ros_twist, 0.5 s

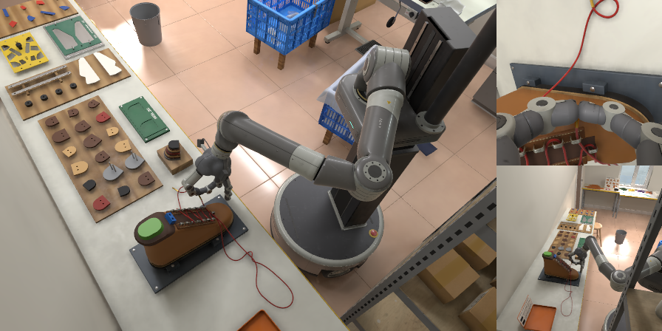R 687 174 111, 45 21 -87, -84 -25 -49, 0, tips 0 -12 158, 30 105 171, 0 7 160, -30 105 171. Base. Camera 701 771 1128, -16 -55 -82, -98 21 5

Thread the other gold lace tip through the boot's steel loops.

twist: {linear: {x: -0.109, y: -0.024, z: -0.015}, angular: {x: 0.42, y: 0.39, z: -1.17}}
gripper: {position: 0.000}
thumb: {thumb_x: 0.000, thumb_y: 0.000, thumb_z: 0.000}
index: {index_x: 0.000, index_y: -0.004, index_z: 0.003}
middle: {middle_x: 0.000, middle_y: 0.000, middle_z: 0.000}
ring: {ring_x: 0.000, ring_y: -0.006, ring_z: 0.004}
cmd_vel: {linear: {x: 0.000, y: 0.000}, angular: {z: 0.000}}
